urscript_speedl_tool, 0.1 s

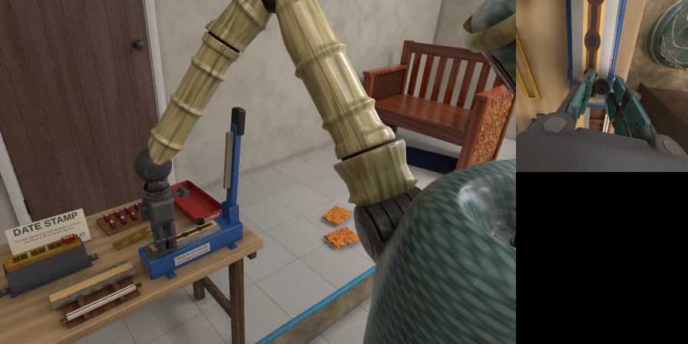R -245 604 757, 1 100 1, 46 0 -89, 32. Base. Camera 695, 0 46 89, 100 0 0

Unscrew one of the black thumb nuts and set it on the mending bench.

speedl(in_tool([0.000, -0.003, -0.004, -0.02, -0.02, 2.03]), a=5)
rq_move(183)
set_base([0.000, 0.000, 0.00])
